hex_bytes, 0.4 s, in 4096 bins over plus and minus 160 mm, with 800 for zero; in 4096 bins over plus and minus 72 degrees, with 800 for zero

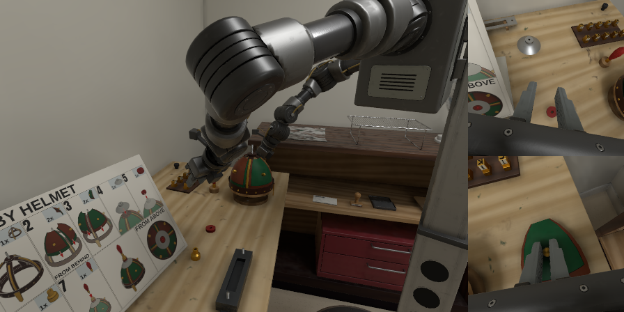R 88 465 1217, -53 83 19, 34 0 94, 12. L -107 338 748, -46 72 53, 75 0 66, 29. Base. Camera 524, 0 33 94, 100 -1 0

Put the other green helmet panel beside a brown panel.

8ED800697800800800FFF800800800800800800BD6800800800
